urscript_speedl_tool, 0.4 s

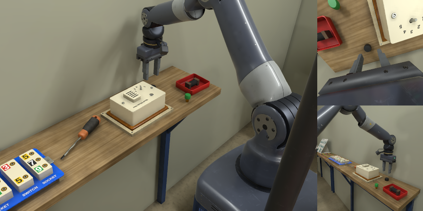R -1 646 1131, -1 100 0, -70 -1 -71, 44. Base. Camera 720, 2 57 82, 100 -4 0

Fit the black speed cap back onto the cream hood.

speedl(in_tool([-0.002, -0.022, 0.049, 0.01, -0.01, -0.08]), a=5)
rq_move(153)
set_base([0.000, 0.000, 0.000])
